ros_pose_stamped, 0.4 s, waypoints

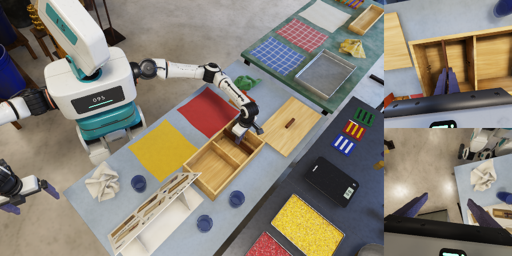R 420 -336 244, 0 0 -100, 0 100 0, 128. L 433 561 103, 1 0 -100, 36 -93 0, 5. Base. Camera 899 41 1211, -48 25 -84, 42 91 4
right_pose: {position: {x: 0.4195, y: -0.3357, z: 0.2441}, orientation: {x: 0.000, y: 1.000, z: 0.000, w: 0.000}}
right_gripper: {position: 0.1280}
left_pose: {position: {x: 0.4330, y: 0.5611, z: 0.1031}, orientation: {x: -0.983, y: -0.181, z: -0.003, w: 0.001}}
left_gripper: {position: 0.0054}
base: {forward: 0.0000, left: 0.0000, turn_left: 0.000}

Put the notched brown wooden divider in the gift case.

right_pose: {position: {x: 0.4195, y: -0.3358, z: 0.2441}, orientation: {x: 0.000, y: 1.000, z: 0.000, w: 0.000}}
left_pose: {position: {x: 0.4328, y: 0.5612, z: 0.0937}, orientation: {x: -0.983, y: -0.181, z: -0.003, w: 0.001}}
left_gripper: {position: 0.0000}
base: {forward: -0.0002, left: 0.0000, turn_left: 0.000}
